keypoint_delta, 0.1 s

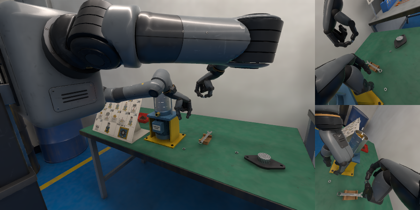R 224 184 733, 0 100 0, -48 0 88, 1, tips 17 33 108, 25 57 110, 6 45 63, -14 43 57. L 109 261 689, 0 100 -2, -87 -1 -49, 12, tips 17 -27 123, 25 -66 125, 6 -44 75, -13 -40 66. Base. Camera 456, -2 27 96, 100 8 0

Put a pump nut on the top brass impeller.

R461475522500500505501500494t502508497i499492495m500500500r500500500 L496551503506501508496500506t500500500i500500500m500500500r500499499 B500500500
